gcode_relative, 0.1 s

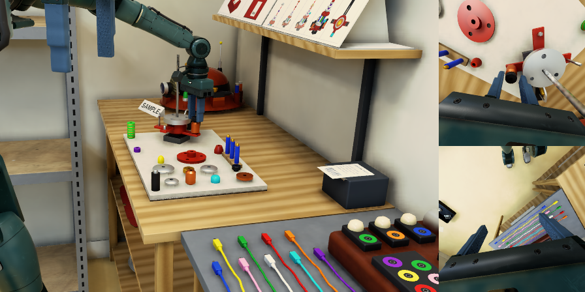R 381 -169 1176, 0 0 -100, 0 100 0, 110. L 312 697 865, 0 0 -100, -75 66 0, 32. Base. Camera 659 -739 1273, -18 93 -32, 98 20 4

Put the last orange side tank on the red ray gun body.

T2 G91 G1 X0.2 Y-0.6 Z3.5
